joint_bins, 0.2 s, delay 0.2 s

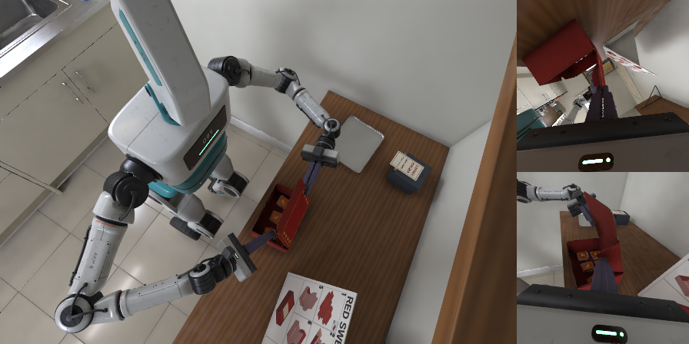R joints 38 74 -50 126 -71 30 -39, 437 -116 908, 38 82 -42, 91 -42 0, 0. L joints 33 48 -36 98 -48 58 -99, 470 74 928, 8 -99 -13, 92 2 40, 3. Torso joints 278. Base. Camera 446 -281 1785, -16 36 -92, 87 50 4

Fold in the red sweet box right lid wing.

112 141 143 119 172 136 82 1 113 129 135 136 126 123 92 0 128 128 128 128
